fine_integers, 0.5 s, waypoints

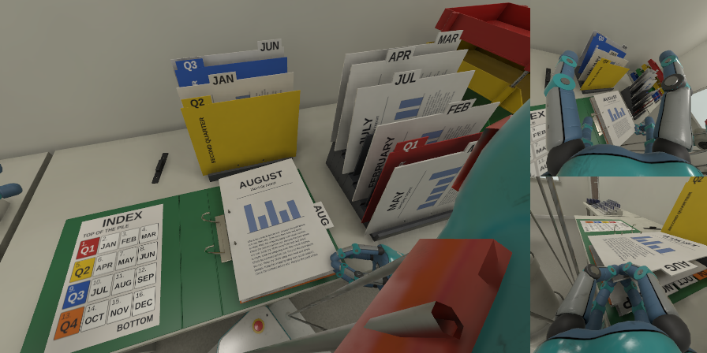R 132 -231 789, 75 65 -12, 45 -64 -62, 1, tips 0 -6 122, 6 0 123, 0 8 122, -8 0 122. L 450 90 1075, 31 -93 -18, 6 -17 98, 126, tips 0 73 123, 73 0 123, 0 -73 123, -73 0 123. Base. Head -40 52. Camera 133 -48 1213, 47 -40 -79, -64 -77 0
13210,-23146,78900,-18672,-259,-12789,124,0,-626,12154,634,0,12279,0,838,12197,-750,0,12153,44984,9020,107468,17361,2819,2285,12610,0,7272,12312,7279,0,12309,0,-7277,12309,-7280,0,12308,0,0,0,-6981,9065

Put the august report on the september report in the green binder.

13333,-23166,76415,-18619,-296,-12856,0,200,1984,9952,-3167,0,7979,350,-2962,8148,2750,0,8752,44978,9012,107474,17362,2819,2284,12610,0,7273,12312,7279,0,12309,0,-7277,12309,-7280,0,12308,0,-2,0,-6980,9061
